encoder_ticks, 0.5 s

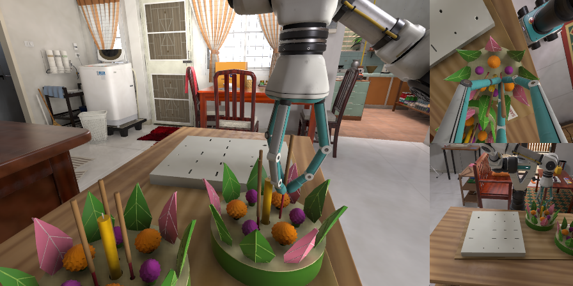R joints 139 9 -112 98 -55 73 134, 451 109 911, 0 0 -100, -53 85 0, 2, tips 0 -7 199, 7 3 200, -6 3 200. Torso joints 188. Camera 490 442 1105, 22 -91 -35, -97 -23 0
3627,2153,771,3161,1421,2878,3570,2,0,-7,199,7,3,200,-6,3,200,188

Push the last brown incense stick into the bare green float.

3612,2161,768,3164,1419,2867,3563,0,0,-1,197,-2,-2,196,2,-3,196,188
